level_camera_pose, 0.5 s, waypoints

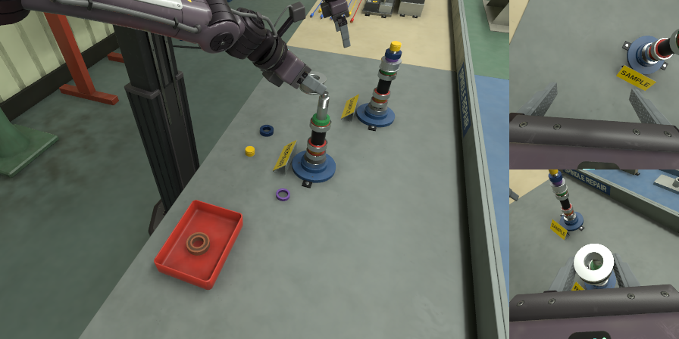R 120 383 650, 70 64 31, 41 0 -91, 54. L 273 456 1053, 34 94 1, 2 0 -100, 110. Base. Camera 1477, -1 71 70, 100 1 0
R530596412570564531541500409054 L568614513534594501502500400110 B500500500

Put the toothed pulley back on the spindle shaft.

R538598415570564531541500409044
